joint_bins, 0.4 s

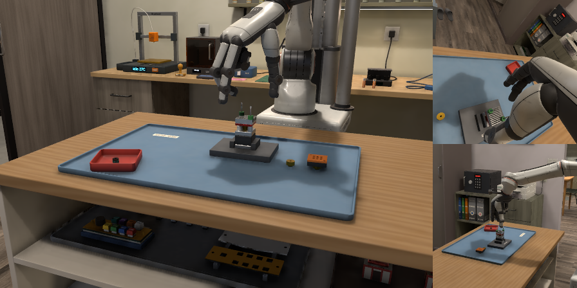R joints -12 12 95 -52 64 50, 675 44 156, -2 1 -100, 77 -63 -2, 91, tips 24 5 178, 28 136 180, 5 99 169, -14 57 93, -30 55 84. Torso joints 372. Base. Camera 1500 342 312, -87 -40 -30, -42 91 1

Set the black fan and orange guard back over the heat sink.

128 128 128 128 128 128 255 125 123 126 130 130 127 130 142 128 128 128 128 128 128 128 128 128 128 128
